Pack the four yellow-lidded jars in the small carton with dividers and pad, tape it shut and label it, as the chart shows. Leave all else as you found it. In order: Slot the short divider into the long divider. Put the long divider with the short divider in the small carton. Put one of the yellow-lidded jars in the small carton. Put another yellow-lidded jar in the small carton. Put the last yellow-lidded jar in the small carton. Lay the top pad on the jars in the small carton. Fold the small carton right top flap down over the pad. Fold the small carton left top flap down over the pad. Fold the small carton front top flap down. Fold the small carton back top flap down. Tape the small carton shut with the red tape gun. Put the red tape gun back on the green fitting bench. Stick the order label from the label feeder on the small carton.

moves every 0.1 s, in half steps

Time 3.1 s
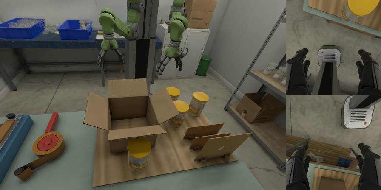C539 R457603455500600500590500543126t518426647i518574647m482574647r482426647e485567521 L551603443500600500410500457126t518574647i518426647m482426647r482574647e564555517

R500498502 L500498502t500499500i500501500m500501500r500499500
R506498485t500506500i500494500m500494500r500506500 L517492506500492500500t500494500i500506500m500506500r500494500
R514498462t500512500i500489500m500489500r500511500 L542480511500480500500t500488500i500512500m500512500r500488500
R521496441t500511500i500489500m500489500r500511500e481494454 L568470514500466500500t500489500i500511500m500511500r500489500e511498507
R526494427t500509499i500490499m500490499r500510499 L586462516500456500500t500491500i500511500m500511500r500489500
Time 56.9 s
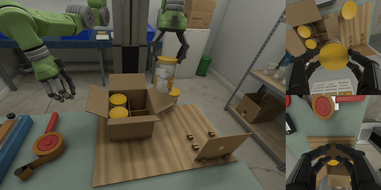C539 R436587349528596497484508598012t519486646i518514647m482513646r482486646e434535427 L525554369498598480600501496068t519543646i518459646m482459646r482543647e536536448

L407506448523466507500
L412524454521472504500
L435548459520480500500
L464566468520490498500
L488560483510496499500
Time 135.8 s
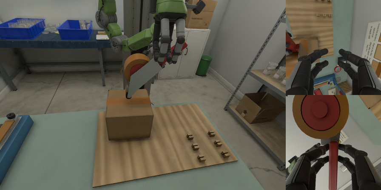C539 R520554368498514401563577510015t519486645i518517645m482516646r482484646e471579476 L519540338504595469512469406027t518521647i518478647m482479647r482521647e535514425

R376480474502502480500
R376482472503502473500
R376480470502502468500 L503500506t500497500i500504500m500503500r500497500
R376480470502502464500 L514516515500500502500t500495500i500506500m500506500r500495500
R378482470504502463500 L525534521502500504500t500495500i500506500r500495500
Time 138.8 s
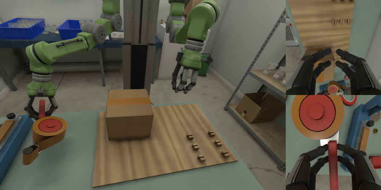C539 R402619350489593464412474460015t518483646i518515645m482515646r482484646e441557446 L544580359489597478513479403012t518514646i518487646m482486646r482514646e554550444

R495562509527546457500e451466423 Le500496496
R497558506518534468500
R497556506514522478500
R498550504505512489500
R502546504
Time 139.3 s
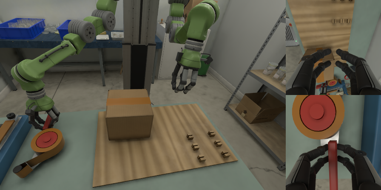C539 R401637351503598481402499480015t518483646i518515645m482515646r482484646e431551431 L544580359489597478513479403012t518514646i518487646m482486646r482514646e554549444

R504536504
R502524500498500496500t500520491i500473486m500473487r500529485
R500512502t500507497i500490496m500490496r500511496
Rt500499500i500501500m500499500r500499500
Rt500498500m500501500e507524509
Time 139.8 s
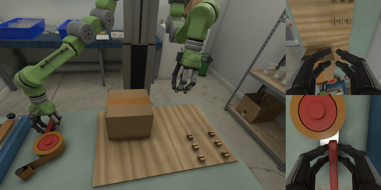C539 R401642351505598480402501480019t518482646i518517646m482517646r482482647e430552429 L544580359489597478513479403012t518514646i518487646m482486646r482514646e554549444

Rt500498500i500501500r500499500e507522507
Rt500498500i500501500m500501500r500499500
Rt500498500m500502500r500498500
Rt500499500i500501499m500502499
R502492502t500498500i500502500r500498500
R502468502i500502500m500502500
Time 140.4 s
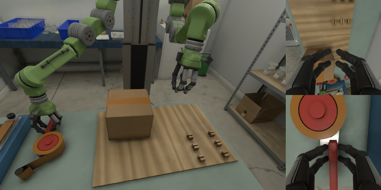C539 R401642351505598480402501480024t518479646i518519645m482520646r482480647e430554430 L544580359489597478513480403012t518514646i518487646m482486646r482514646e554549444

R502442502498500502500r500498500e510496513
R508416503495494505500i500502501m500502501r500498500e517500526 Le500500498
R517402504489486509500t500499500i500502501m500502501
R529402503480476518500i500502501
R538410502473466525500
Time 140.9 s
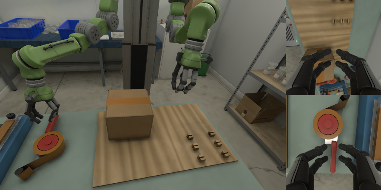C539 R404620351499596471405491471028t518477646i518522647m482522647r482477647e437556440 L544580359489597478513480403012t518514646i518487646m482486646r482514646e554549444

R539422504471464528500i500501500m500501500
R534438502475468525500
R524458501482476518500
R514472500487486510500
R508486501495492505500
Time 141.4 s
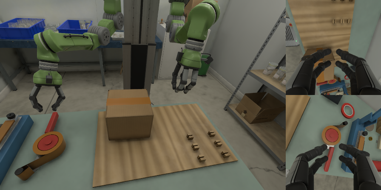C539 R411605351491587451418466453030t518477646i518523647m482523647r482477647e445562453 L544580359489597478513480403012t518514646i518487646m482486646r482514646e554549444

hold
R500500502500500500500
hold
hold
R502496502
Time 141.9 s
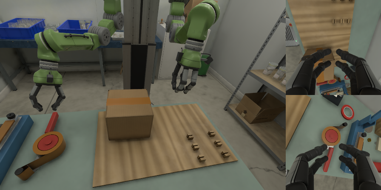C539 R411605351491587451419465453030t518477646i518523647m482523647r482477647e445562453 L544580359489597478513479403012t518514646i518487646m482486646r482514646e554549444

R504496502 L504498502
hold
hold
hold
B503498501
B512494503
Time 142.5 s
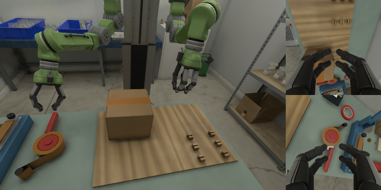C539 R412604350491586451419465453030t518477646i518523647m482523647r482477647e445562453 L544580359489597478513479403012t518514646i518487646m482486646r482514646e554549443

B524488507
B535482510
B541479512
B543478512
B541479511
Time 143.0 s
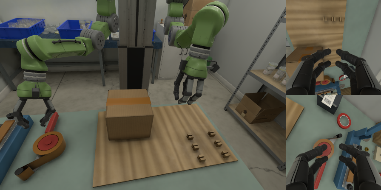C539 R411605327493587451421465449030t518477646i518523647m482523647r482477647e440562431 L543580340490597478517480403012t518514646i518487646m482486646r482514646e550549426

B534483509
B523488507
B510495504
hold
hold
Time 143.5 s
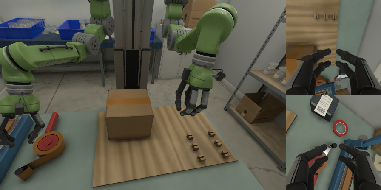C539 R411605314494587450422465448030t518477646i518523647m482523647r482477647e438562419 L542580330490597478519480404012t518514646i518487646m482486646r482514646e547549416

hold
hold
hold
hold
hold
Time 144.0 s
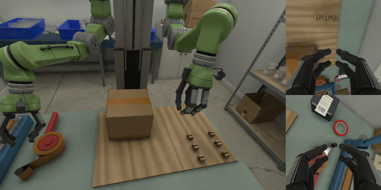C539 R411605314494587450422465448030t518477646i518523647m482523647r482477647e438562418 L542580330490597478519480404012t518514646i518487646m482486646r482514646e547549415

hold
hold
R514502496491490507500 L493504523502502504500
R526510485480478516500 L482510536507502505500
R540516477471470526500 L477514543509504507500
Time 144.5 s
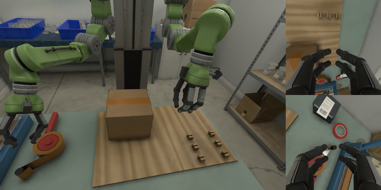C539 R414606312494582444429457445030t518477646i518523647m482523647r482477647e440564421 L540581334488597480518482403012t518514646i518487646m482486646r482514646e547550418

R549518472465462530500 L477512543509504507500
R553520470460456535500 L477512545509504507500
R555520467456454535500 L477512547509504507500
R555522467456454535500 L477514547509504507500
R554524466458454535500 L477514545509504507500
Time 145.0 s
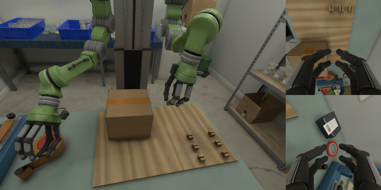C539 R428611303500555417470421447030t518477646i518523647m482523647r482477647e444576430 L534585346481597488516490402012t518514646i518487646m482486646r482514646e546553425

R550528464460458533500 L477514543511504509500
R542534463465464528500 L477514543511504509500
R534544460472472521500 L480512539509502507500
R525552459480480514500 L484508532507502505500
R514546466489490509500 L490504519
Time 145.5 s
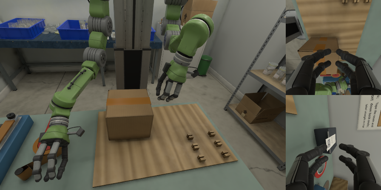C539 R439621291517532407504405468030t518477646i518523647m482523647r482477647e443582424 L527588356475597496513499401012t518514646i518487646m482486646r482514646e545556431

R507534477
R505518491
R502504500
hold
hold
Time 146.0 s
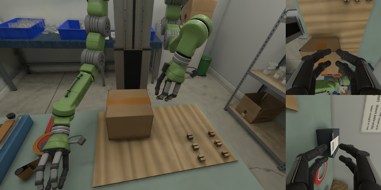C539 R440626288517531406506405470030t518477646i518523647m482523647r482477647e443582419 L527588357474597496513500401012t518514646i518487646m482486646r482514646e545556432

R503506488t501504500i500495500m500495500r500505500
R505514471502500498500
R504512467t500504500i500495500m500495500r500505500
R505508473i500496499m500496499r500504499
R504500481t500506498i500491497m500491497r500509497
